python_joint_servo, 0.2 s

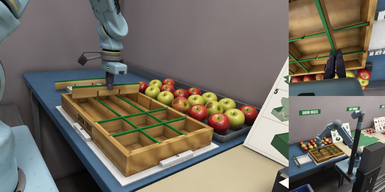R joints -41 36 -6 107 -4 46 18, 454 295 94, -4 0 -100, 1 100 0, 4. Torso joints 484. Base. Camera 106 -357 299, 58 75 -30, 80 -59 8
arm.servo_j([-0.714, 0.633, -0.110, 1.861, -0.070, 0.794, 0.317])
arm.gripper.move(0.004)
torso.move(0.484)
base.move(0.000, 0.000, 0.000)

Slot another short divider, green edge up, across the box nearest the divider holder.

arm.servo_j([-0.711, 0.645, -0.108, 1.860, -0.065, 0.781, 0.319])
arm.gripper.move(0.000)
